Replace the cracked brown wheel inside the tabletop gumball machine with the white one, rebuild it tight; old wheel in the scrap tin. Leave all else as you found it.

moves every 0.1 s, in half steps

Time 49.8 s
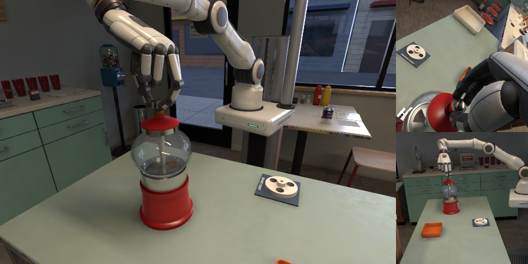C521 R473532371501600499593499465023t522544676i534589678m508588677r486560580l469560572e509480455

Rt500499500i500502500m500502500
Ri500503500m500503500
Rt500499499i500503500m500503500
Rt500495499i500504500m500505500r500500504l501498504
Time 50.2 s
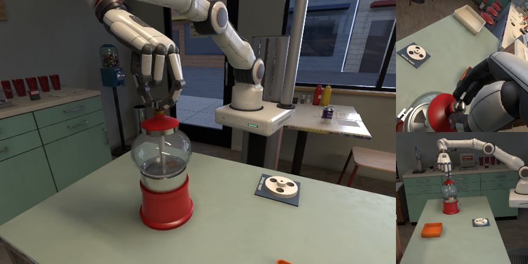C521 R473532371501600500593499464029t521542676i534592678m508591677r486560580l469560572e509480455

Rt500494500m501504501r500498505l500498504
Ri500503500m501503501r500496506l501497508
Rt500499501r500498508l500499505
Rm500501500l500500504
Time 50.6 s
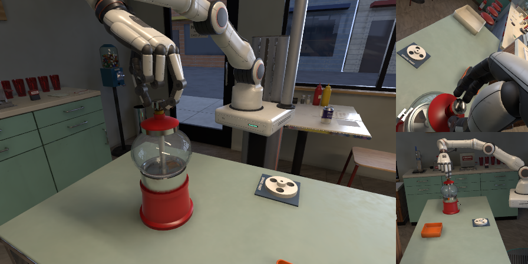C521 R473533371501600500593499464038t521536676i534596678m509595678r486557586l469556579e509480455

Rr500501505l500500502
Rr500500503l501500502
Rr500500503l501500502
Rl501500502
